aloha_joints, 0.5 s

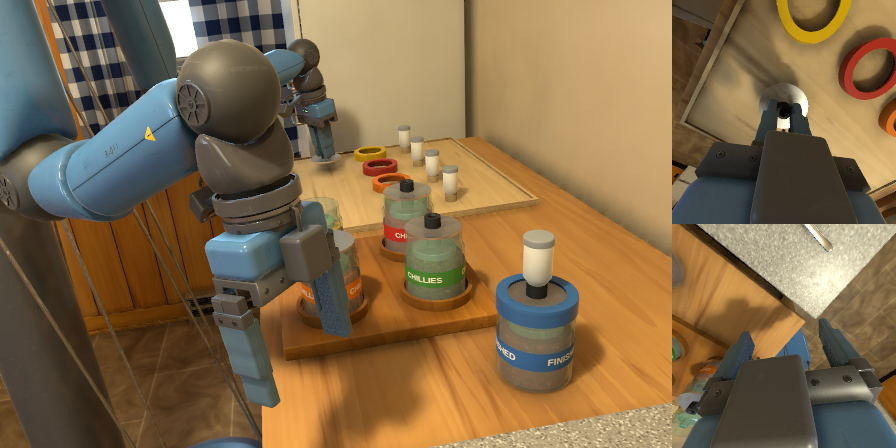R joints 36 -2 116 0 -106 0, 371 -430 125, 11 -9 -99, -60 -80 0, 94. L joints 36 2 100 0 -93 -2, 399 452 55, 11 8 -99, 56 -83 -1, 21. Torso joints 829. Base. Camera 416 -826 410, -1 92 -39, 99 -4 -10
[0.637, 0.029, 1.739, -0.001, -1.629, -0.037, 0.22, 0.636, -0.033, 2.028, -0.001, -1.854, 0.006, 1.00, 0.829, 0.000, 0.000, 0.000]

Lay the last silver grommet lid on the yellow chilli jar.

[0.373, -0.123, 1.982, 0.011, -1.723, -0.073, 0.10, 0.637, -0.033, 2.028, 0.000, -1.853, 0.005, 1.00, 0.829, 0.000, 0.000, 0.000]
